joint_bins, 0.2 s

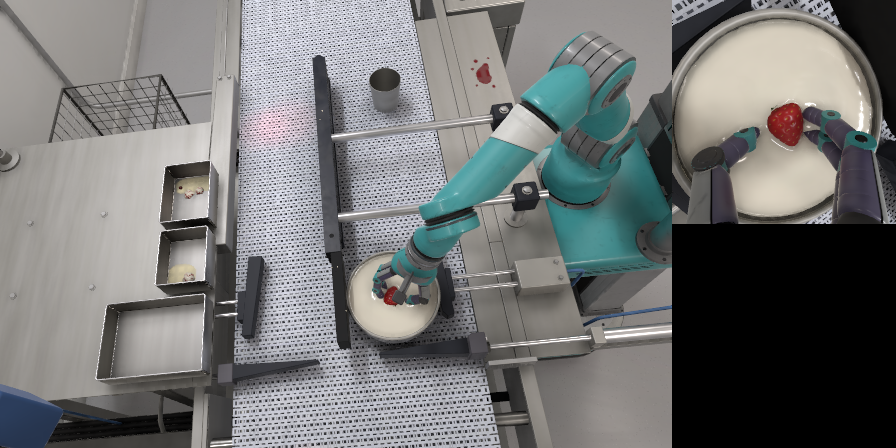R joints -33 23 99 -16 39 57, 468 252 43, 37 17 -91, 82 -52 24, 30, tips 0 -22 122, 10 22 123, -10 22 123. Torso joints 488. Camera 495 550 903, 7 -47 -88, -99 7 -11

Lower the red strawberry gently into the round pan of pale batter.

128 128 128 128 128 128 62 128 128 128 128 128 128 128 128 128 128
